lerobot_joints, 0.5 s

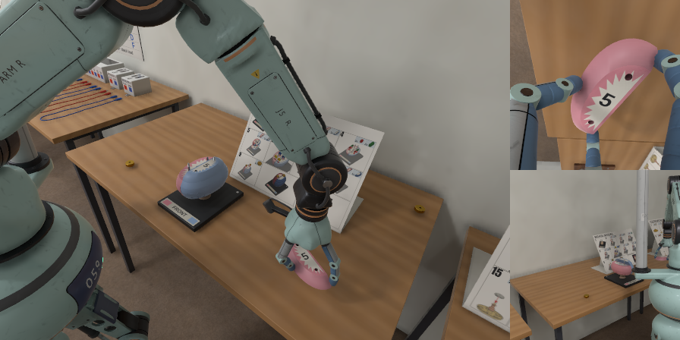R joints 4 44 95 1 35 -22, 532 -39 88, 2 0 -100, 95 31 1, 98, tips 0 -24 146, 65 34 148, -65 34 147. Torso joints 311. Base. Camera 356 -395 598, 14 80 -58, 99 -15 4
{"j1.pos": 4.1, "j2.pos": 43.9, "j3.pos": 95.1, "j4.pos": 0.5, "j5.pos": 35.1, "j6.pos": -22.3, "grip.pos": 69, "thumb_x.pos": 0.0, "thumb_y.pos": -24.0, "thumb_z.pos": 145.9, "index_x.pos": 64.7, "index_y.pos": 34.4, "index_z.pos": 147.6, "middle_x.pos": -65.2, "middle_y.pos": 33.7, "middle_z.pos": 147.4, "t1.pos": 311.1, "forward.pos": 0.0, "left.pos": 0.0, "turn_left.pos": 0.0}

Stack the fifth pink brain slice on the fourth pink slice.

{"j1.pos": -7.4, "j2.pos": 31.8, "j3.pos": 109.8, "j4.pos": -1.9, "j5.pos": 32.7, "j6.pos": 10.2, "grip.pos": 58, "thumb_x.pos": 0.0, "thumb_y.pos": -11.8, "thumb_z.pos": 140.6, "index_x.pos": 62.1, "index_y.pos": 25.4, "index_z.pos": 148.8, "middle_x.pos": -62.1, "middle_y.pos": 24.5, "middle_z.pos": 148.7, "t1.pos": 311.1, "forward.pos": 0.1, "left.pos": 0.2, "turn_left.pos": 0.0}
